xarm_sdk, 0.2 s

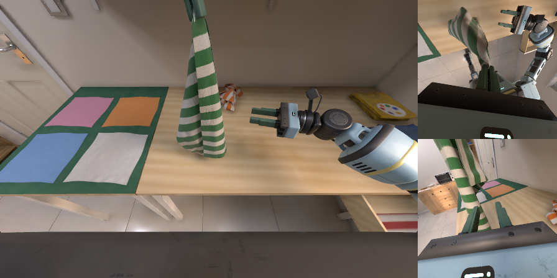R 531 -149 998, 31 95 -10, 95 -31 1, 36. L 493 20 1258, -24 -27 -93, -37 -86 35, 2. Base. Head 0 52. Camera 190 0 1304, 62 0 -78, 0 -100 0
right.set_servo_cartesian([530.7, -148.7, 997.5, 176.4, -84.4, 75.8])
right.set_gripper_position(275)
left.set_servo_cartesian([492.9, 20.4, 1257.9, 159.4, 6.1, -25.7])
left.set_gripper_position(19)
base.move(0.0, 0.0, 0.0)
head.move(0.0, 51.5)

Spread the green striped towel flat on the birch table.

right.set_servo_cartesian([527.7, -148.7, 997.5, 176.4, -84.4, 75.8])
left.set_servo_cartesian([489.2, 20.2, 1257.9, 159.4, 6.1, -30.7])
left.set_gripper_position(2)
